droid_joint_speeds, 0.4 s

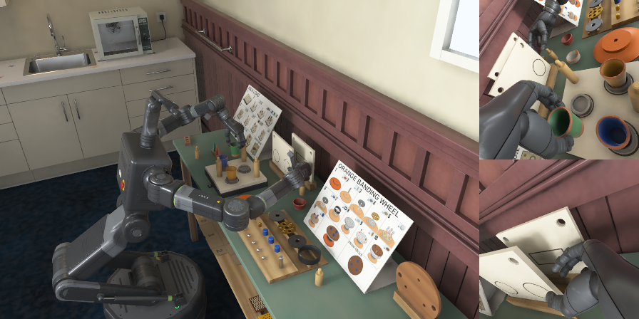R joints 97 50 -78 73 -48 36 -159, 706 -185 122, 0 91 -42, 100 0 -1, 31, tips 15 24 124, 24 70 125, 6 70 125, -10 40 66, -21 39 59. L joints 103 38 -60 108 87 -82 15, 514 70 157, 0 0 -100, -58 82 0, 42, tips 15 -19 125, 23 -76 126, 6 -76 126, -9 -41 62, -21 -39 56. Torso joints 114. Base. Camera -83 -1591 1120, 30 81 -51, 93 -37 -4

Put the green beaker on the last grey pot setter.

[0.00, 0.00, 0.00, 0.00, 0.00, 0.00, 0.00, 0.67, 0.000, 0.000, 0.000, 0.000, 0.000, 0.000, 0.000, 0.000, 0.000, 0.000, 0.000, 0.000, 0.000, 0.000, 0.000, -0.04, -0.32, -0.20, -0.19, -0.25, 0.16, 0.10, 0.59, -0.003, 0.001, 0.001, 0.000, 0.000, 0.000, 0.000, 0.000, 0.000, -0.002, 0.000, 0.005, -0.001, -0.001, 0.003, 0.001, 0.000, 0.000, 0.000]
